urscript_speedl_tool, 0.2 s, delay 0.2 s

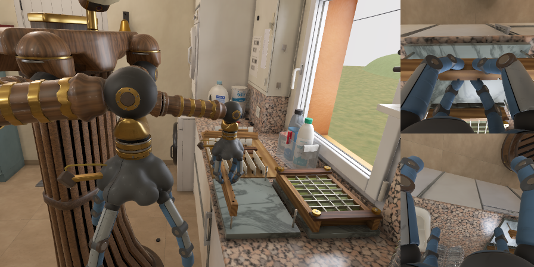R -105 374 411, 0 100 0, 45 0 89, 195, tips 0 -110 179, 109 0 179, 0 109 179, -109 0 179. L 127 551 955, 0 100 1, -75 0 66, 32, tips 0 27 177, 24 2 178, -2 -25 178, -25 -2 178. Base. Camera 697, 1 35 94, 100 -4 0

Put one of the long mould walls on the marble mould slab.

speedl(in_tool([0.000, 0.000, 0.000, 0.00, 0.00, 0.00]), a=5) # right
rq_move(0) # right
set_thumb([0.000, 0.000, 0.000]) # right
set_index([0.000, 0.000, 0.000]) # right
set_middle([0.000, 0.000, 0.000]) # right
set_ring([0.000, 0.000, 0.000]) # right
speedl(in_tool([0.002, -0.002, 0.066, 0.00, 0.00, 0.00]), a=5) # left
rq_move(232) # left
set_thumb([0.000, 0.000, 0.000]) # left
set_index([0.000, 0.000, 0.000]) # left
set_middle([0.000, 0.000, 0.000]) # left
set_ring([0.000, 0.000, 0.000]) # left
set_base([0.000, 0.000, 0.00])
